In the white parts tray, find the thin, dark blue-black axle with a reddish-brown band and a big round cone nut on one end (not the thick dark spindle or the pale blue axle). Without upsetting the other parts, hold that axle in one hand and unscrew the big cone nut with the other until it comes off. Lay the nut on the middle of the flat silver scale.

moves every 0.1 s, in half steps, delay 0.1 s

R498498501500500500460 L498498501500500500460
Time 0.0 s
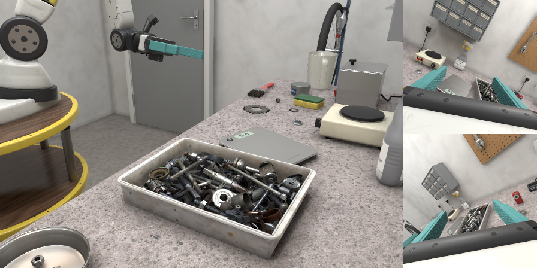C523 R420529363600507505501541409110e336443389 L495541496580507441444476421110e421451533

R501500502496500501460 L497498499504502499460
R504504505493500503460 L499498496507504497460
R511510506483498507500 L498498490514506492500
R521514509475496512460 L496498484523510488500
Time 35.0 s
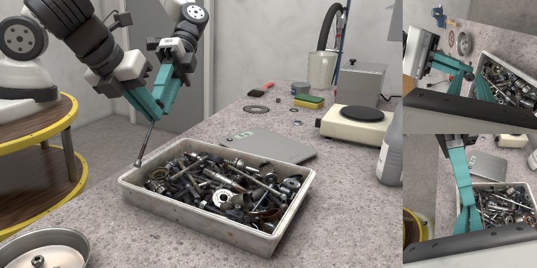C523 R479559415543580542587475458006e383450407 L480556419476554419547579540029e445467525

L497498499473560412500
L498498501473560412500
L498498501473560412500
L496498500473560412500
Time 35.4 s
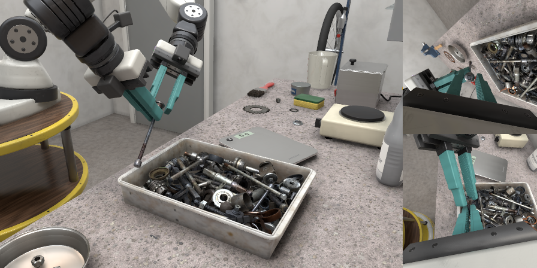C523 R479559415543580541587475458006e383450407 L480556419476554419592540500029e447472531

L497498499472560410500
L497498499472560410500
L497498499473560412500
L497500499473560412500
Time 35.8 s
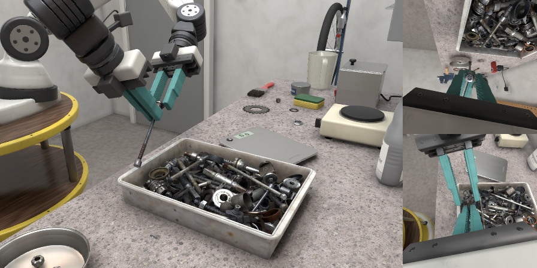C523 R479559415543580541587475458006e383450407 L480556419476554419585472456029e450482539

L498500501473560412500
L496498500472558410500
L496498500472558410500
L496498500475556417500e516572524
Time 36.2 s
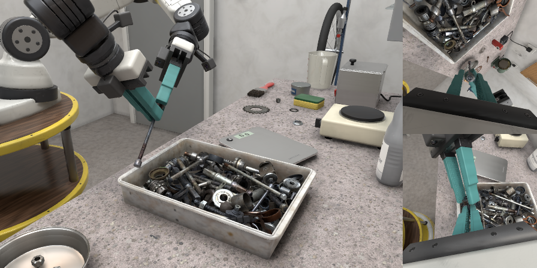C523 R479559415543580541587475458006e383450407 L479556419477554419512419442029e453496548

L497498499484534450500e514556514
L497498499495512483500e508524503
Le503506497
L497498499500500500471
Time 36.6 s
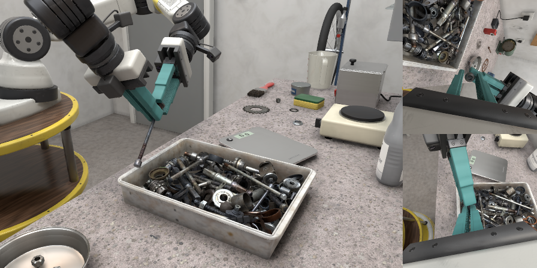C523 R479559415543580541587475458006e383450407 L480556419476554420484416448029e455503550

hold
hold
hold
hold
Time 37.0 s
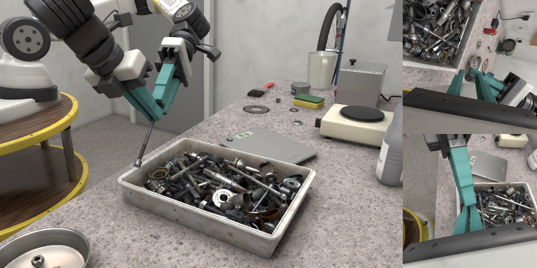C523 R479559415543580541587475458006e383450407 L480556419476554419484416448022e455504550

hold
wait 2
L496500500511474539500
L496500500524450575500
L496498500527442588500
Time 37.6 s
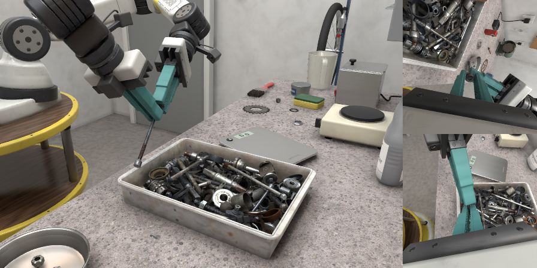C523 R479560415543580541587475458006e383450407 L480556419476554419498416445021e454502550

L497498499527440588500
L497498499529440588500
L498498501529442588500
L496498500530442589500e489444457
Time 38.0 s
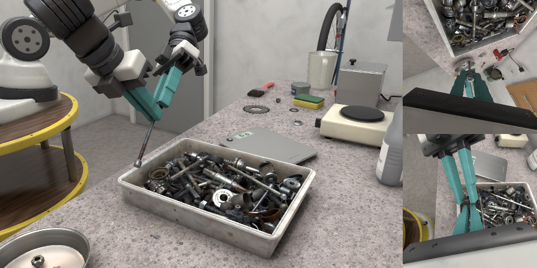C523 R479559415543580542587475458006e383450407 L480556419477554419571452448021e452489545

L496498500528442590500e488446455
L497498499527442588500e489452457
L497498499527440588500e489458457
L498498501529440588500e491462456
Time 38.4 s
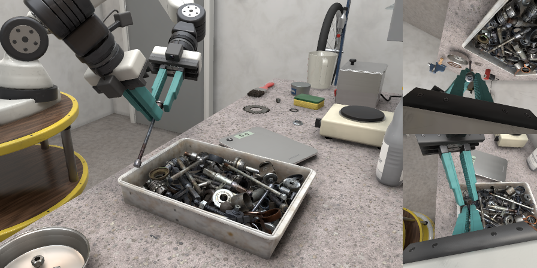C523 R479559415543580541587475458006e383450407 L480556419476554419596528491021e448475534

L497498499527442588500e491466456
L497498499527442588500e493470455
L498498501527440588500
L498498501527440588500
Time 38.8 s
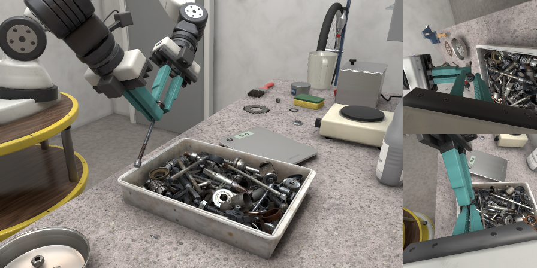C523 R479559415543580541587475458006e383450407 L480556419476554419551577537021e445468526

L498498501527440588500
L497500499527440588500
L497500499528440590500
L498498501528440590500
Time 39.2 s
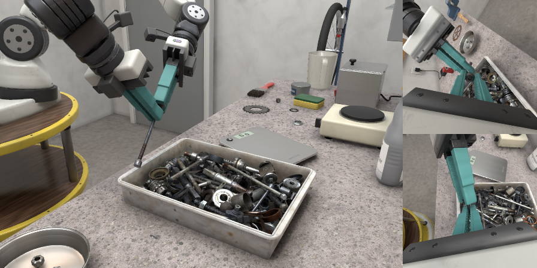C523 R479560415543580541587475458006e383450407 L480556419476554419483580558021e444464520

L498498501527440588500
L498500501529440588500
L498500501529440588500
L498500501527440588500
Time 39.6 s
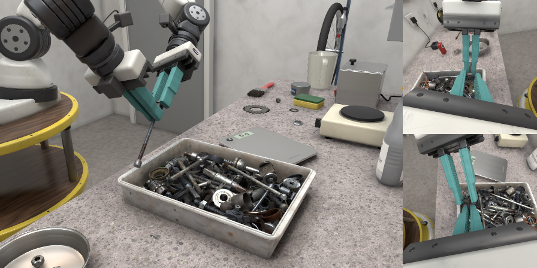C523 R479560415543580541587475458006e383450407 L480556419476554419412524542021e441459511

L498500501527440588500
L498498501528442590500
L497498499528442590500
L497498499528440590500
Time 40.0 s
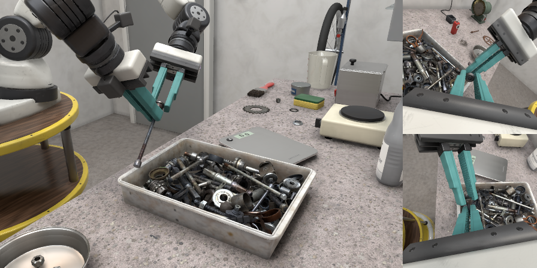C523 R479560415543580541587475458006e383450407 L480556419476554419410456498021e440458505

L496500501527440588500e500498483
L496500501527440588500e500500485
L498498501528440590500
L497498499528440590500
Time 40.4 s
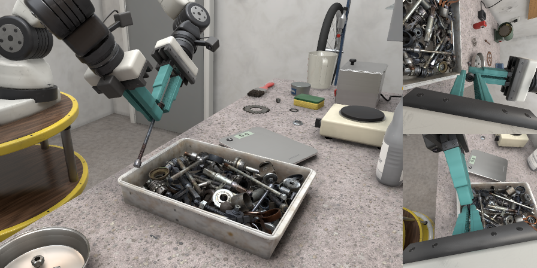C523 R479560415543580541587475458006e383450407 L480556419476554419467417454021e439457502

L497498499525444583510
L496498501517466552508
hold
L497498499501498502500
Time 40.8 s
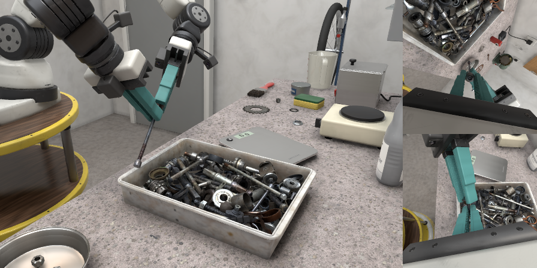C523 R479559415543580542587475458006e383450407 L480555419476554419524423441021e438456499

L497500499
hold
hold
hold
